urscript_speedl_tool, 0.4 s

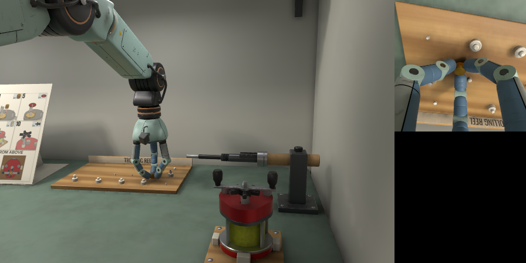R -126 278 834, 0 100 1, -85 0 52, 13, tips 0 -15 146, 13 7 146, -12 7 146. Base. Camera 309, 0 20 98, 100 3 0

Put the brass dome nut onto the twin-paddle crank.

speedl(in_tool([-0.001, 0.000, -0.051, 0.00, 0.00, 0.00]), a=5)
rq_move(254)
set_thumb([0.000, 0.000, 0.000])
set_index([0.000, 0.000, 0.000])
set_middle([0.000, 0.000, 0.000])
set_base([0.000, 0.000, 0.000])
